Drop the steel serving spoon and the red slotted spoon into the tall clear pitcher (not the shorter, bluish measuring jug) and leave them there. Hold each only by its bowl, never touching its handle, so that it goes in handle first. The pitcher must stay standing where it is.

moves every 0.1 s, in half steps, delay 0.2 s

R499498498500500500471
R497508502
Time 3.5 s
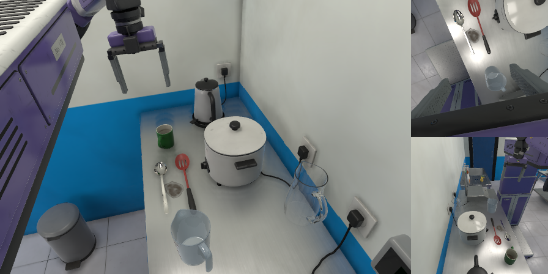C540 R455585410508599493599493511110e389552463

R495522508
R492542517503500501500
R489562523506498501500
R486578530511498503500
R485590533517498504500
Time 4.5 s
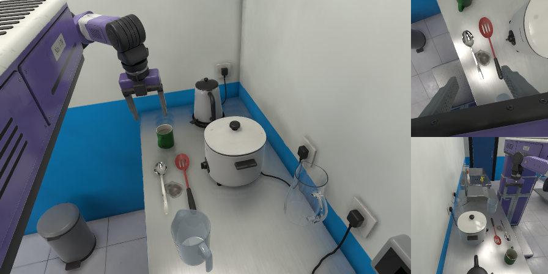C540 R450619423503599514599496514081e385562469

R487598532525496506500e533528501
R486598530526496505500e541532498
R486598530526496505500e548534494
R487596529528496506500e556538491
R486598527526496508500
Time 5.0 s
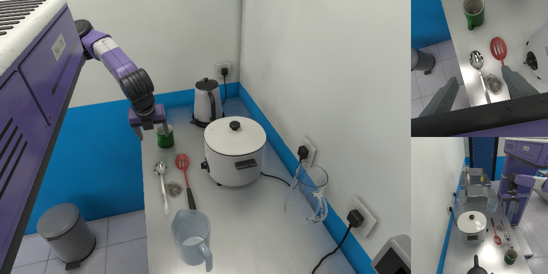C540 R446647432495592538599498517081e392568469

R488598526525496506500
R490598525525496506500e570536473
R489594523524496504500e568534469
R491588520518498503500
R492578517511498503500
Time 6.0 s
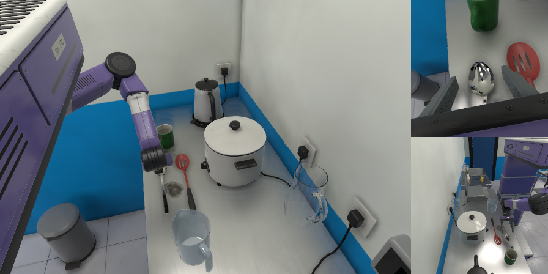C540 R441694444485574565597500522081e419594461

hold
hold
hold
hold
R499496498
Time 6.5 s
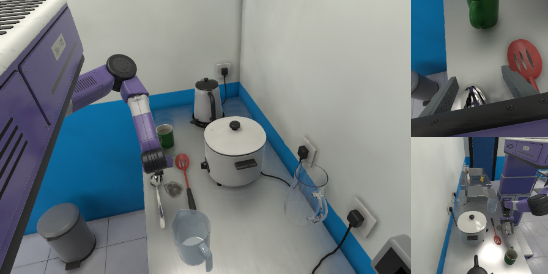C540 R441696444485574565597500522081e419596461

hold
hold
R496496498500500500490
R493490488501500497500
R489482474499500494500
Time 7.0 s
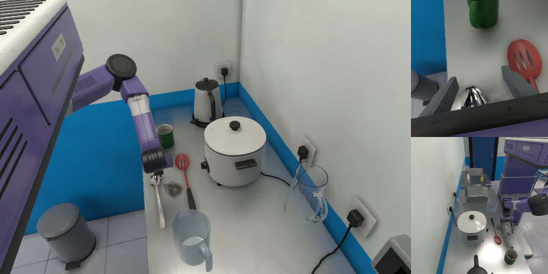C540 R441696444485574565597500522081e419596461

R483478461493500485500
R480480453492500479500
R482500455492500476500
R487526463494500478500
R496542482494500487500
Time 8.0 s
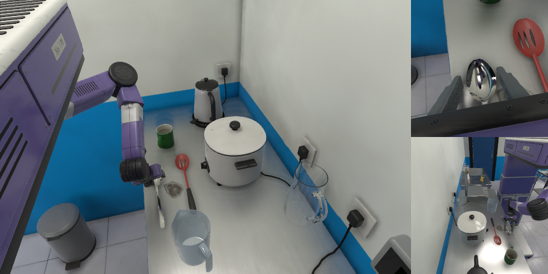C540 R437702432502580559596481523064e417603462

hold
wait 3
R499498498500500500497
R499498498500500500496
hold
R498498501500500500497
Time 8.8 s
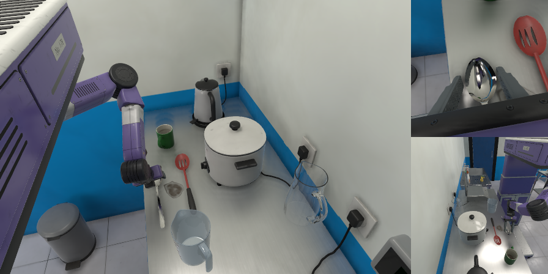C540 R437704432502581559596481523060e417605462

hold
R499498498500500500497
hold
hold
R502490496500500500496
R506476491500500500509
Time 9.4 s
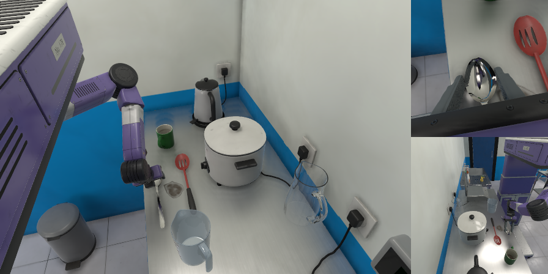C540 R437704432502581559596481523057e417605462

R510462486
R516448483
R520432478
R522418475e529422470
R523408472e528406466
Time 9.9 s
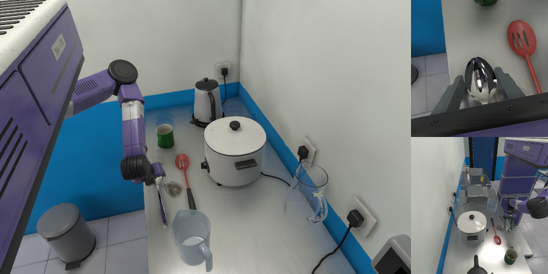C540 R439698430502581559596482523057e419600461

R523400469
R524396471501502502500
R525396473503506501500
R528396473503510501500
R531398474501514502500
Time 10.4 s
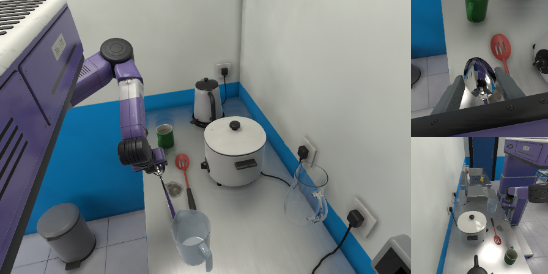C540 R446671422502581559596482522057e423579455

R536400475502520503500
R540400477502526503500e487458487
R548402475504530502500
R555408475507532503500
R562410475508534505500
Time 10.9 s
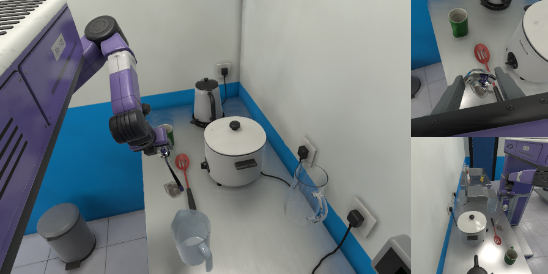C540 R456644415510580559599484505057e420562450

R570414476507534503500e504480483
R577420476508534502500e509490485
R582428477510536501500e517500482
R586432475512536500500e522504482
R591438476512536500500e527514483
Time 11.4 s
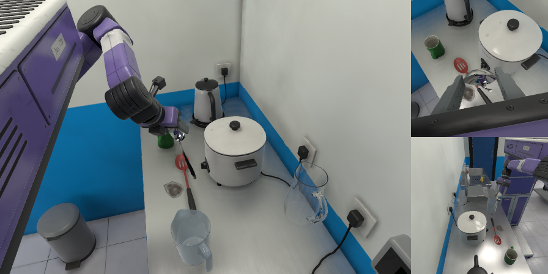C540 R474620409525577558596488474057e421554445

R596444473509536499500e530522484
R599450474509536499500e533528484
R602454474511538498500e533530484
R602460474510538496500e530528484
R604466473510536496500e529528482
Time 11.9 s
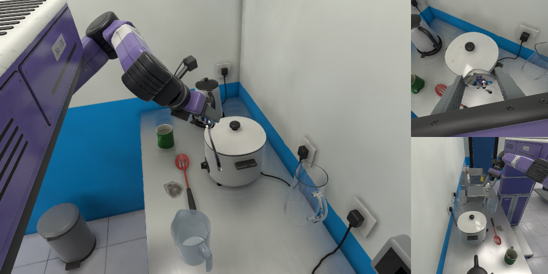C540 R500604402543573553582493442057e428558440

R605470472508536497500e530528479
R608474473507536496500e528528478
R609478475507536496500e526522477
R608482473507532496500e526518470
R608486473504528495500e530516460
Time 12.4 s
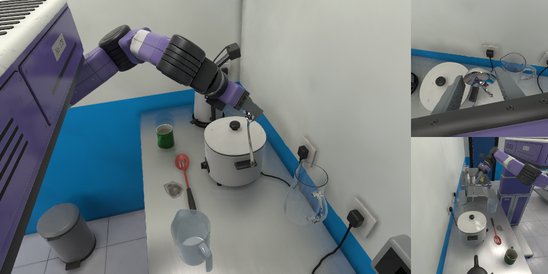C540 R526596396558569542560498420057e437565434

R605490475504522495500e532516452
R598492479502518496500e533516444
R586496480502512496500
R572498484501508497500
R555498487501504497500
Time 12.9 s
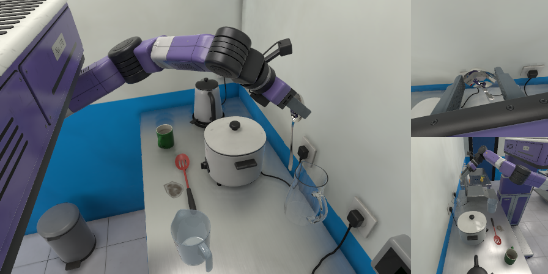C540 R558592390569567528537501407057e446570421

R541500491
R525500491
hold
hold
hold
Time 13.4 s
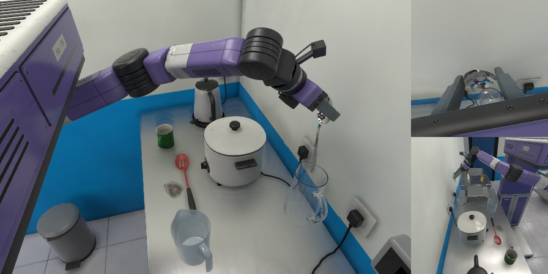C540 R573593387571566526533501406057e452572407

hold
R497510499499500498505
R497526499
R497544499502500496500
R496556498504500495500
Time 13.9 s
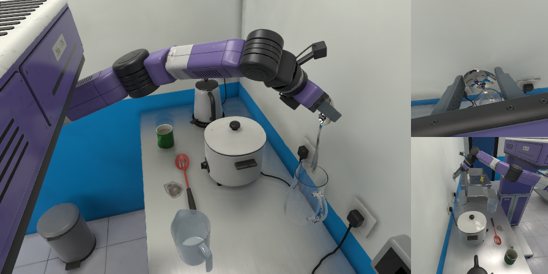C540 R573594387571565526533501406057e452572408

R497570499506500494500
R497582499506500494500
R497588499506500494500e504552521
R496588500504500495500e503554520
R494586499502500496500e501550516
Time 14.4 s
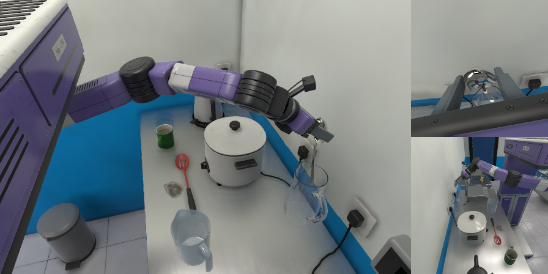C540 R573612387574561528534503406056e452581414

R494584499
R494576499
R496566498
R496552498
R496540498
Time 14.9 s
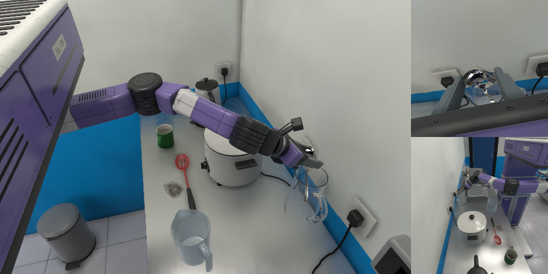C540 R572636387576558530534504406056e452594418

R496530498
R497520499
R497508499
hold
hold
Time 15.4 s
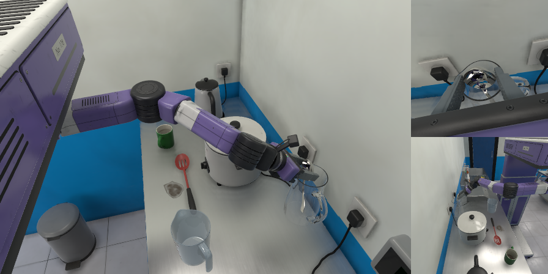C540 R572647387576558530534504406056e453600417

hold
hold
R497496499500500500525
hold
hold
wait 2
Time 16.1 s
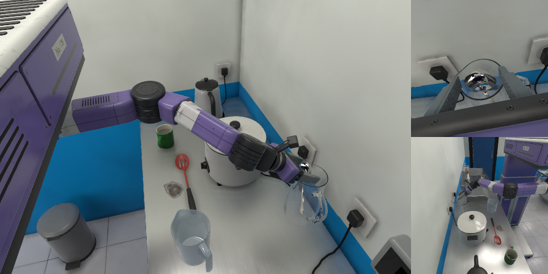C540 R572648387576558530534504406080e452600418

hold
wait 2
R486484497502500499509
R471470495
R453458496
R438452503e479474546
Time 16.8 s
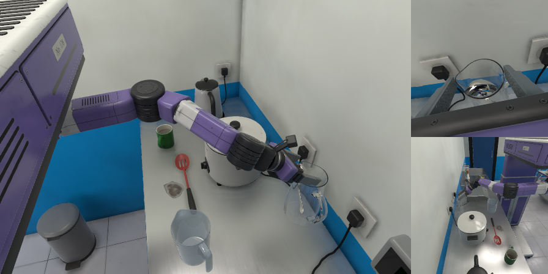C540 R570646386576558530534505406090e452600418

R424452514498498501500e470474558
R411454527497496502500e462476568
R406464537490492504500e455478572
R403476544485488507500
R406482549480484510500
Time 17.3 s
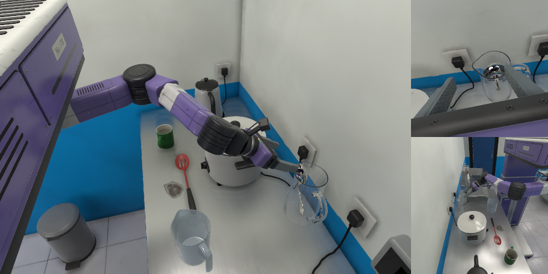C540 R551635390575559530535503407090e445593432

R410490551475480513500
R416498550472478512500
R422502548472478512500
R426506548473476514500e454522547
R426508548472476515500
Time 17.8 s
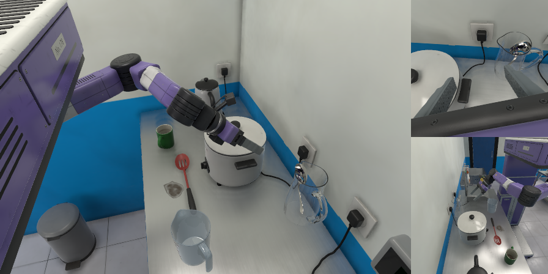C540 R527632403564571527551487415090e432590450

R428512547471478513500
R429514549472478512500
R429518549473476514500
R432518549473476514500
R433522548472478512500e439538535
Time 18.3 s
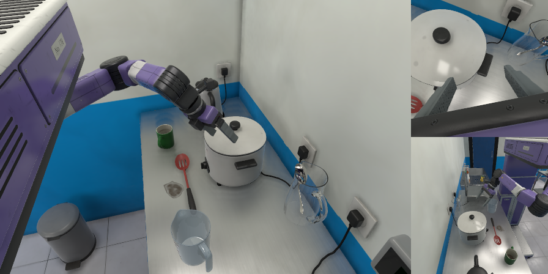C540 R507635417550584519569474433090e417596463

R435522547472478512500e437544532
R436526549472478512500
R440528547472478512500
R440536547472478512500
R441534546473478514500
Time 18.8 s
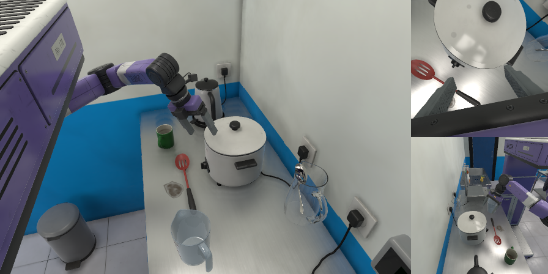C540 R490643430537593505585468457090e400606472

R443538545473478514500
R447540544472478512500
R449546543472478512500e443554500
R453550541474478511500
R457554541475478513500
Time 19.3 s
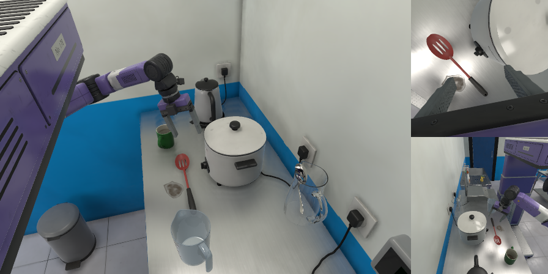C540 R474654443527595486594471484090e382618476

R460558539473480514500
R466568535472480512500
R471578532474480511500
R479582527480482510500
R487582520485486507500e487550480
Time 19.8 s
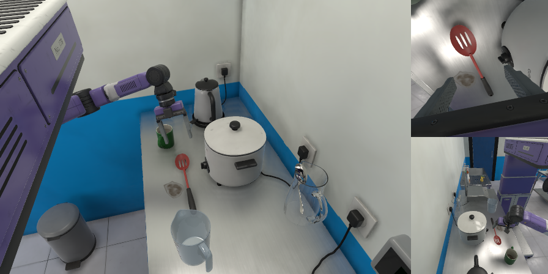C540 R464671454521592466598481510090e369632474

R496572512490492504500
R501560506495496503500
R505544504
R504532502500498500500
R502516499
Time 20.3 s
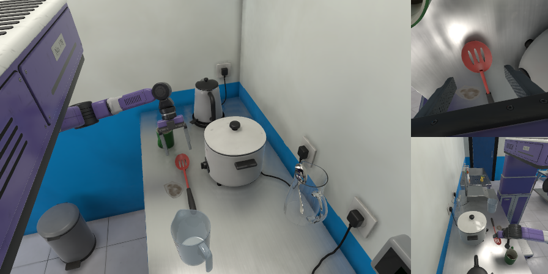C540 R462691458520589458597488521090e366644469

hold
hold
hold
R502508496
R505522492501500502500
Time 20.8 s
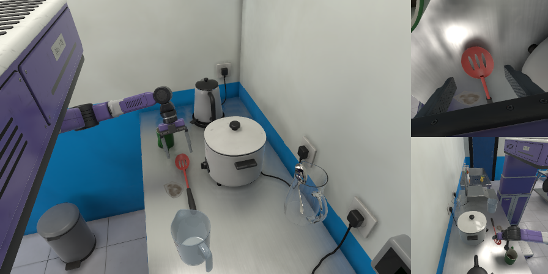C540 R462695459520588458597488522090e366646468

R505530490
R507532489
R506528491
R504520495
R501510497
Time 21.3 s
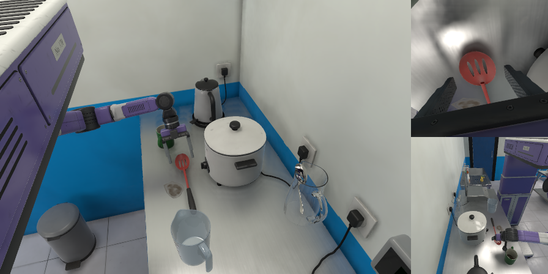C540 R464702457519589458597489521090e367648466

hold
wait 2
R499496498500500500460
R499496498500500500460
R500498500500500500460
R500498500500500500460
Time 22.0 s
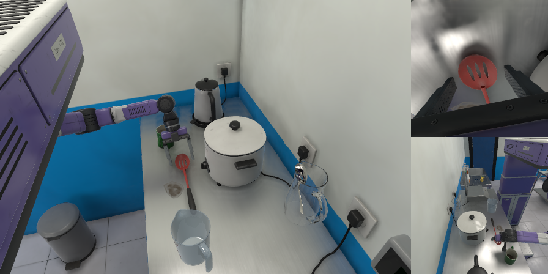C540 R464704456519589458597489522090e368649466

R499498498500500500460
R499498498500500500490
R501490497503500501490
R501478494508500502490
R502464492514500503500e503486508
